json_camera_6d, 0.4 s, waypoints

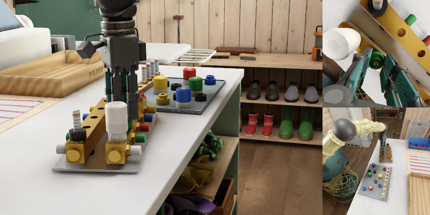R -76 3 909, 3 96 28, -35 -25 90, 28. Camera 350, -2 -96 -28
{"arm": {"position": [-0.076, 0.003, 0.909], "rotation": [-0.938, 0.121, -0.325, -0.346, -0.250, 0.904], "gripper": 0.028}}

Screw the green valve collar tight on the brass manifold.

{"arm": {"position": [-0.076, 0.003, 0.910], "rotation": [-0.353, 0.268, -0.897, -0.935, -0.071, 0.346], "gripper": 0.028}}
